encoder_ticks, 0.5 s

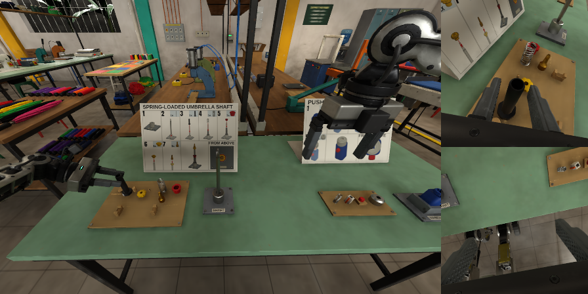R joints 115 60 -96 110 -73 101 -129, 393 -261 289, 0 0 -100, 0 -100 0, 110. L joints 54 59 -65 53 -38 77 -101, 508 354 88, 22 -84 -50, -97 -26 0, 39. Torso joints 397. Base. Camera 127 -2 505, 80 -1 -59, -2 -100 0
3355,2728,960,3302,1221,3192,585,110,2660,2717,1306,2649,1615,2920,900,39,397,0,0,2048

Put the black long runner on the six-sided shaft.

3355,2728,960,3302,1221,3192,585,110,2657,2712,1306,2655,1613,2907,902,39,397,0,0,2048
